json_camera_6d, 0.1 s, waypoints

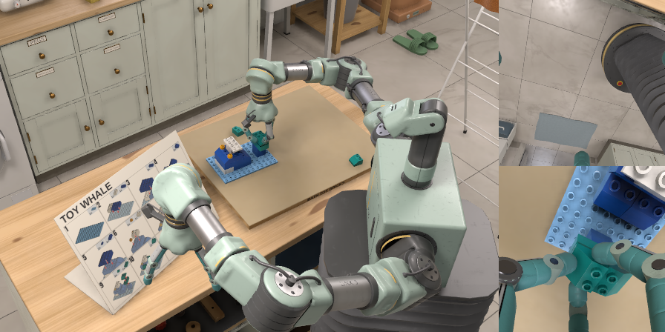R 40 -87 1947, 2 75 66, -47 -57 67, 23, tips 0 -14 142, 21 7 145, -21 8 145. L -134 211 1314, -1 73 68, 10 -68 73, 142, tips 0 82 147, 71 -41 147, -71 -41 147. Base. Camera 2253, 1 -73 -68
{"right": {"position": [0.040, -0.087, 1.947], "rotation": [-0.882, 0.326, -0.341, -0.471, -0.574, 0.670], "gripper": 0.023, "thumb": [0.000, -0.014, 0.142], "index": [0.021, 0.007, 0.145], "middle": [-0.021, 0.008, 0.145]}, "left": {"position": [-0.134, 0.211, 1.314], "rotation": [-0.995, -0.073, 0.070, 0.101, -0.680, 0.726], "gripper": 0.142, "thumb": [0.000, 0.082, 0.147], "index": [0.071, -0.041, 0.147], "middle": [-0.071, -0.041, 0.147]}, "base": [0.000, 0.000, 0.000]}

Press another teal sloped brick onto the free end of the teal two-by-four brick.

{"right": {"position": [0.040, -0.091, 1.943], "rotation": [-0.882, 0.326, -0.340, -0.471, -0.574, 0.670], "gripper": 0.009, "thumb": [0.000, -0.013, 0.142], "index": [0.008, 0.004, 0.141], "middle": [-0.009, 0.005, 0.141]}, "left": {"position": [-0.135, 0.211, 1.314], "rotation": [-0.995, -0.074, 0.069, 0.101, -0.681, 0.725], "gripper": 0.142, "thumb": [0.000, 0.082, 0.147], "index": [0.071, -0.041, 0.147], "middle": [-0.071, -0.041, 0.147]}, "base": [0.000, 0.000, 0.000]}
